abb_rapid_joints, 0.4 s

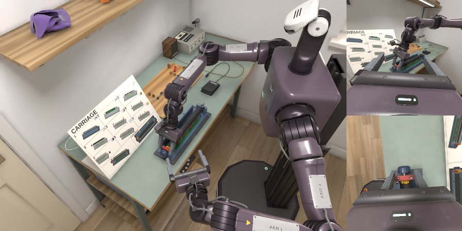R joints 85 7 -92 74 -62 -5 -88, 549 121 83, 19 37 -91, 89 -45 0, 51. L joints -27 64 36 112 -50 50 -129, 443 276 269, 36 -93 -10, -93 -36 1, 110. Torso joints 686. Base. Camera 384 748 1032, 12 -66 -75, -99 -12 -5
T_ROB_R: MoveAbsJ [85.5,7.2,-92.0,74.1,-61.7,-4.9,-88.0], vmax, fine, tool0;
T_ROB_R: g_MoveTo 51.0;
T_ROB_L: MoveAbsJ [-27.3,63.5,36.3,111.9,-50.5,50.5,-129.4], vmax, fine, tool0;
T_ROB_L: g_MoveTo 110.0;
Set_torso [686.3];
Set_base [0.0,0.0,0.0];

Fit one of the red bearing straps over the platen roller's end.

T_ROB_R: MoveAbsJ [85.4,7.2,-92.1,74.3,-61.7,-5.1,-87.9], vmax, fine, tool0;
T_ROB_R: g_MoveTo 66.0;
T_ROB_L: MoveAbsJ [-27.2,63.6,36.3,111.8,-50.4,50.5,-129.4], vmax, fine, tool0;
Set_base [-0.1,-0.1,0.0];
